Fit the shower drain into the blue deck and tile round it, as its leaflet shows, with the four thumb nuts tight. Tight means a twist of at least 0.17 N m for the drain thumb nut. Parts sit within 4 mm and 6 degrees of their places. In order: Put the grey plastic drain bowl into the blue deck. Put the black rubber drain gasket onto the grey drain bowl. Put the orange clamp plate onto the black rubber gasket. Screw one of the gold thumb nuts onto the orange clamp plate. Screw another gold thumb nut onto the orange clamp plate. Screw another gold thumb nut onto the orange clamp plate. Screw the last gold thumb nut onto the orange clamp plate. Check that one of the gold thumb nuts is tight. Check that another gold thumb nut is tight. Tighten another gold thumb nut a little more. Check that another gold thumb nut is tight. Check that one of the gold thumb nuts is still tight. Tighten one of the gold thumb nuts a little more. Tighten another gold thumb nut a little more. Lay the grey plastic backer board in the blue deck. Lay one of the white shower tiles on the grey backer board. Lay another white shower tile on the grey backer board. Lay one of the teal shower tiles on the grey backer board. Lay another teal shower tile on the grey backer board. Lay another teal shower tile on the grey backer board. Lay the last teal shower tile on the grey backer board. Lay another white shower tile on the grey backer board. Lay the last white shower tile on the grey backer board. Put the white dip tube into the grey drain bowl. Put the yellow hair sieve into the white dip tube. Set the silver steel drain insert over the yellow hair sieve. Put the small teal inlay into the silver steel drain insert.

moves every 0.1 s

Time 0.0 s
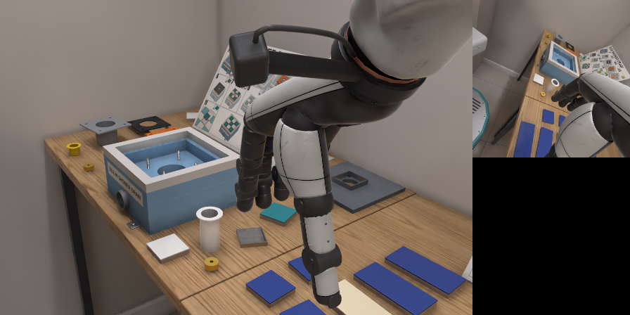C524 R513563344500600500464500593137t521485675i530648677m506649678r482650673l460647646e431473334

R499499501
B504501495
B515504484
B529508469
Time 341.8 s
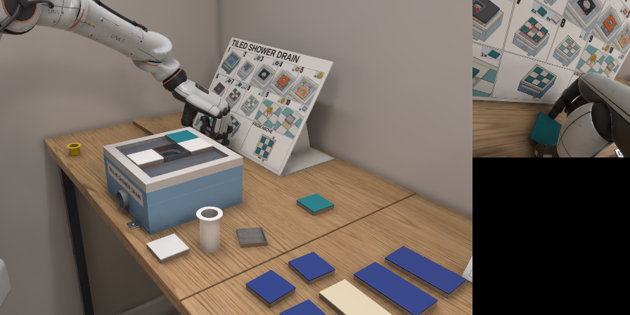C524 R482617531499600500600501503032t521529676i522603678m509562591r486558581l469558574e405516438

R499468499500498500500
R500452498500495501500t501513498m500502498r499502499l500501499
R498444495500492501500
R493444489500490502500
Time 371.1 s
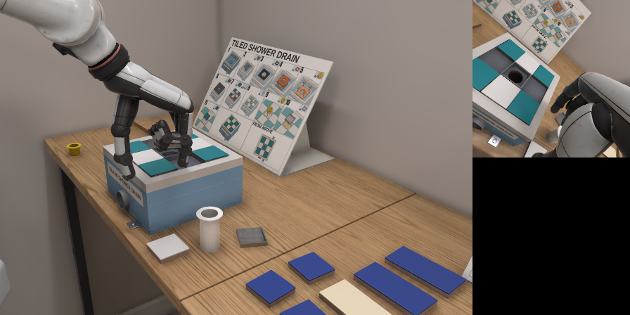C524 R465586430499600493581505559056t521514677i521620678m509562605r486557594l469556584e353488368

R505527463508501503500
R504537475508500503500
R503543486507500502500
R501539493504501501500
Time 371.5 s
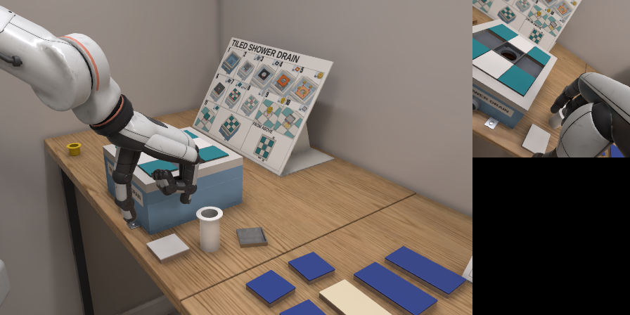C524 R467598420495600506581501559056t521514677i521619678m509562605r486557594l469556584e358487375

R500529498
R499516500
R499505501500500499500
R499500501
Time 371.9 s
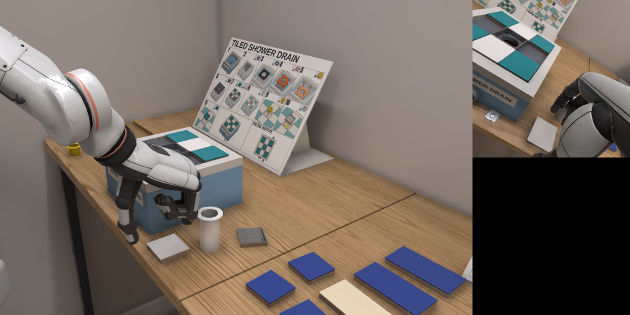C524 R467608419494599509582500558056t521514677i521619678m509562605r486557594l469556584e363486376

hold
hold
R500504501
R500510501
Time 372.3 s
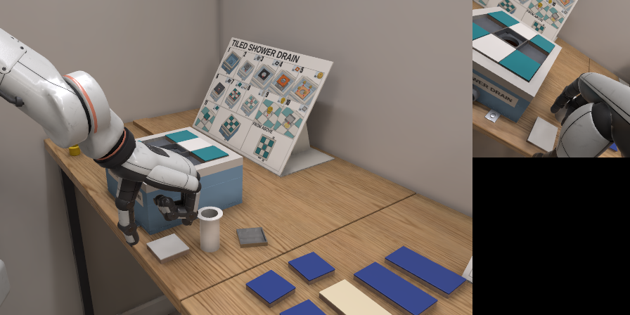C524 R467610419494599509582500558056t521514677i521619678m509562605r486557594l469556584e364486376

R500516501
R500518501
R500516500499499500500
R500513500
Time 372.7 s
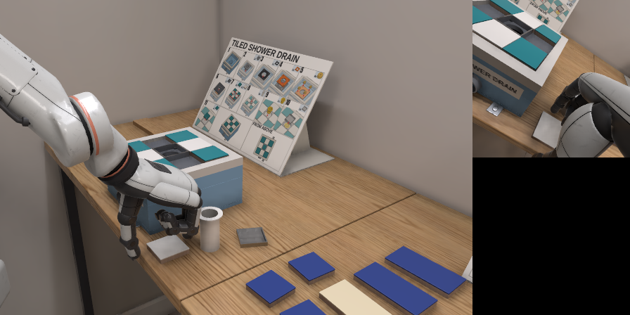C524 R467617419494600508581501559056t521514677i521619678m509562605r486557594l469556584e370485377

R500507500
hold
hold
Rt500502500i500498500
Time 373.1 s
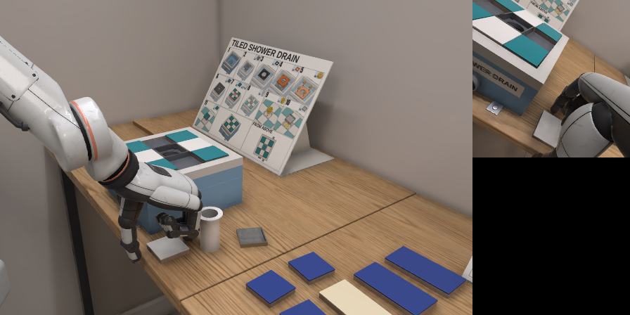C524 R468618419495600508581500559056t521514677i521619678m509562605r486557594l469556584e372485377

Rt500508500i500492500
R499502500t500512500i500488500
Rt500511500i500488500
Rt500510500i500488500
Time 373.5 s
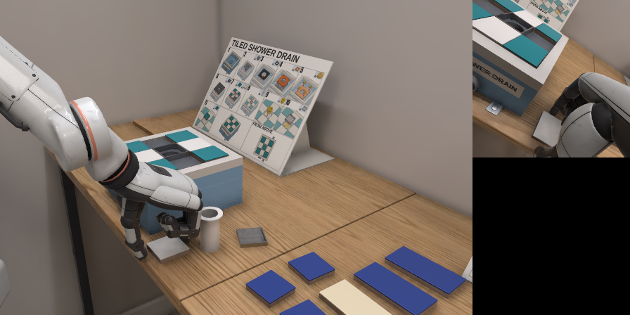C524 R468618419495600508581499559040t522525677i521611678m509562605r486557594l469556584e372485377

Rt500509500i500488500
Rt500509500i501501500
Rt500505500
Rt500502499i501494499m500500499r500500499
